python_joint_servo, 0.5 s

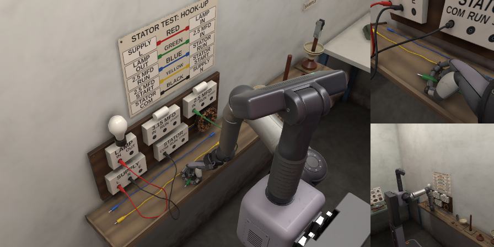R joints 108 13 -2 103 -62 43 57, 465 -105 -1, -11 57 -81, 99 10 -7, 0, tips 13 29 90, 18 48 91, 6 37 55, -9 34 50. Torso joints 822. Base. Camera -167 515 1181, 52 -50 -70, -70 -71 -1
arm.servo_j([1.880, 0.229, -0.038, 1.797, -1.079, 0.748, 0.996])
arm.gripper.move(0.000)
arm.move_thumb(0.013, 0.029, 0.090)
arm.move_index(0.018, 0.048, 0.091)
arm.move_middle(0.006, 0.037, 0.055)
arm.move_ring(-0.009, 0.034, 0.050)
torso.move(0.822)
base.move(0.000, 0.000, 0.000)

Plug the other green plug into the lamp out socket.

arm.servo_j([1.882, 0.232, -0.040, 1.804, -1.085, 0.747, 1.001])
arm.move_thumb(0.016, 0.045, 0.081)
arm.move_index(0.018, 0.033, 0.082)
arm.move_middle(0.006, 0.037, 0.053)
arm.move_ring(-0.009, 0.036, 0.047)
